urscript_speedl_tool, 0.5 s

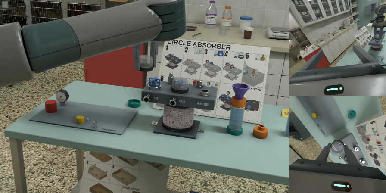R 11 341 1150, 0 100 0, 82 0 57, 56. L -518 132 1315, 81 20 55, 53 17 -83, 128. Base. Camera 575, 1 37 93, 100 -3 0

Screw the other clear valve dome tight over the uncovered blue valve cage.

speedl(in_tool([-0.022, 0.022, 0.048, 0.00, 0.00, -0.23]), a=5) # right
rq_move(150) # right
speedl(in_tool([0.000, 0.000, 0.000, 0.00, 0.00, 0.00]), a=5) # left
rq_move(0) # left
set_base([0.000, 0.000, 0.000])
